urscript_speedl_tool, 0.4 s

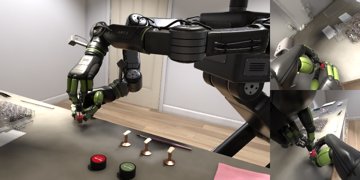R -154 287 687, -30 56 -77, -94 -5 33, 20, tips 16 28 124, 24 63 126, 6 62 125, -10 43 56, -22 42 51. L -157 234 683, -1 100 -2, 36 2 93, 6, tips 16 -38 124, 24 -58 125, 6 -60 125, -10 -43 56, -22 -42 51. Camera 314, 2 27 96, 100 -6 0

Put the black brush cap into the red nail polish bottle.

speedl(in_tool([0.000, -0.001, 0.000, 0.00, 0.00, 0.00]), a=5) # right
rq_move(241) # right
set_thumb([0.000, 0.000, 0.000]) # right
set_index([0.000, 0.000, 0.000]) # right
set_middle([0.000, 0.000, 0.000]) # right
set_ring([0.000, 0.000, 0.000]) # right
set_little([0.000, 0.000, 0.000]) # right
speedl(in_tool([-0.001, 0.003, 0.004, -0.04, 0.01, 1.90]), a=5) # left
rq_move(255) # left
set_thumb([0.000, 0.000, 0.000]) # left
set_index([0.000, 0.000, 0.000]) # left
set_middle([0.000, 0.000, 0.000]) # left
set_ring([0.000, 0.000, 0.000]) # left
set_little([0.000, 0.000, 0.000]) # left
